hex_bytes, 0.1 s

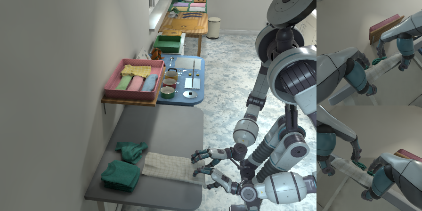R 222 1153 1105, -79 60 -11, -59 -80 -10, 79, tips 21 9 153, 30 109 155, 6 107 154. L 222 1152 994, -72 61 33, 55 79 -26, 78, tips 21 -9 153, 30 -107 155, 5 -107 154. Base. Camera 1892, -1 56 83, 100 1 0

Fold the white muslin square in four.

8058007DD80080080067A80784E8007FF7D08008007E28008007FE7E380080080072480080080080081780080181B800800800800
